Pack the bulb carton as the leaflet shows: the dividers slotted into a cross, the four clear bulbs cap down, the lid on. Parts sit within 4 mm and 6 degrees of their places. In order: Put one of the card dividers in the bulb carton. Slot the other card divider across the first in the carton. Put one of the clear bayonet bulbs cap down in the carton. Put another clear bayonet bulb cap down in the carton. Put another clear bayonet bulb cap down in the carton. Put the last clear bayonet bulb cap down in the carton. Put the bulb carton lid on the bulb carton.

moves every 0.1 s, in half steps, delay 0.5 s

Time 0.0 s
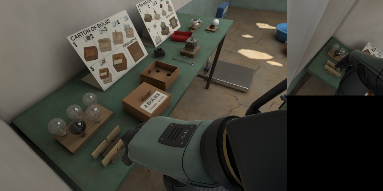C545 R498574273500600500420500560115t519487648i527625649m505626650r484626645e581566301

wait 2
Ri501500500m501500500r500488501
Ri502500500m502500500r500451492
Ri503500500m502500500r502430465
Rm502500500r503440438
Rr504471444
Rr501494469
hold
Ri500499500r500500498
R493504510498500502500t500504501i500494501m500496500
R484510523t500507501i500491501m500493500
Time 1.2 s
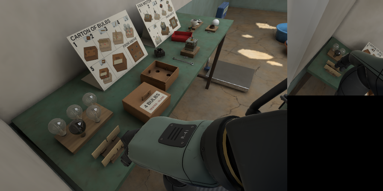C545 R498574273500600500420500560115t519487648i530625649m507626650r485554611e581566301

R478512533496500504500t500510501i500489500m500490500
R476514534491500507500t500510500i500489500m500489500
R476516536489500509500t500510500i500490500m500489500
R476516536489500509500t500510500i500490500m500489500
R476516534489500509500t500511500i500489500m500489500
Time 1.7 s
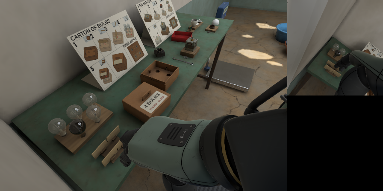C545 R497575274500600499420500560115t519488648i530623650m508625650r487548580e582566301

R476520532487500511500t500512500i500489500m500489500
R476520532487500513500t500511500i500489500m500489500
R476520534487500511500t500510500i500489500m500489500
R476520534487500511500t500510500i500489500m500489500
R476520532487500513500t500509500i500489500m500489500
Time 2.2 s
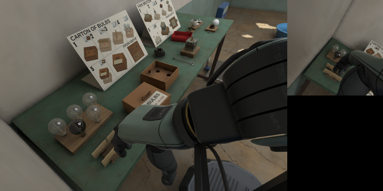C545 R491579283494599491420500560084t520503649i530605650m508608650r487548580e587567306

R474520530487500513500t500509500i500489500m500489500
R474522530487500511500t500510500i500494500m500489500
R474522532487500511500t500510500i500494500m500495500
R474524532489500511500t500509500m500495500
R474524530489500511500t500503499i500495499m500497499r500500499
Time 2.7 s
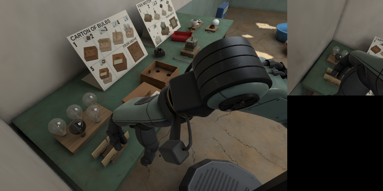C545 R482585293484596478419500559047t520521649i530586650m508589650r487548580e595567309

R474522528489500509500t501511497i500493498m500492498r500500497
R474524528491500509500t500501500i501500500m500499500r500501500
R472524528491500509500t500504500i500499500m500499500r500501500
R472524528491500507500t500508498i499498499m500497499r500501497
R474524528494500506500t499498501i500502501m500502501r500499501
